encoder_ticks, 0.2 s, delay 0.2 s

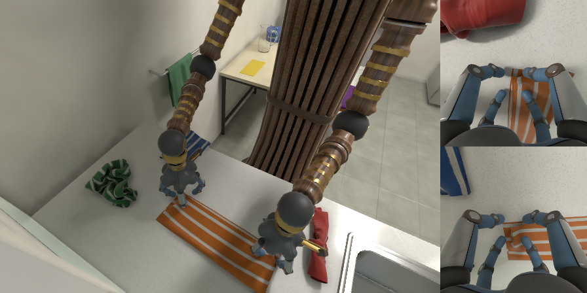R joints 29 29 -62 80 25 -94 -14, 673 -128 939, 0 0 -100, 71 71 0, 60, tips 0 -40 179, 40 0 179, 0 40 179, -39 0 179. L joints 12 14 -14 87 3 -100 -125, 642 248 936, 0 1 -100, 61 80 0, 60, tips 0 40 179, 40 0 179, 0 -40 179, -40 0 179. Torso joints 636. Camera 936 250 1701, -53 -40 -75, -61 79 0
2383,2379,1348,2954,2336,982,1883,60,0,-40,179,40,0,179,0,40,179,-39,0,179,2182,2204,1890,3036,2082,911,626,60,0,40,179,40,0,179,0,-40,179,-40,0,179,636

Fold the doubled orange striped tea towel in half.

2382,2380,1349,2955,2337,981,1884,60,0,-40,179,40,0,179,0,40,179,-39,0,179,2182,2204,1890,3039,2082,908,626,60,0,40,179,41,-1,179,0,-41,179,-41,1,179,636
